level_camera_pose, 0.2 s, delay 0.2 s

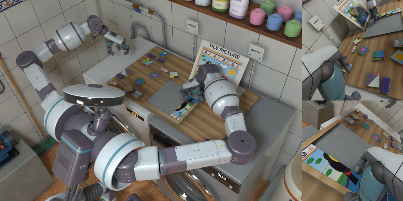R 136 1267 1175, 14 98 -10, -76 17 63, 38, tips 23 19 143, 22 100 144, 9 54 92. L -301 1169 1521, 0 100 1, -100 0 4, 37, tips 23 -18 142, 23 -98 144, 8 -54 93. Base. Camera 1314, -6 73 68, 100 8 0
R534817544514598490424517563038t500500500i500500500m500500500 L425792630500600501400500504037t500500500i500500500m500500500 B500500500

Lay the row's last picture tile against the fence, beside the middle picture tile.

R532811545514598490425518563040t499498505i499501508m500501501 Lt500499500m500500499
